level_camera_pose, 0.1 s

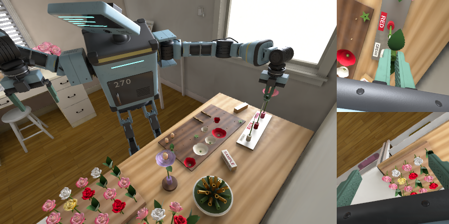R -531 348 533, 0 100 0, 93 0 37, 110. L 462 530 726, 0 100 -1, 79 0 -61, 9. Base. Camera 780, -6 63 77, 100 9 0
R367587383500600500593500537110 L615633432500600499579500439009 B500500500

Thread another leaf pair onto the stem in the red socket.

L616634431501600500577499436009
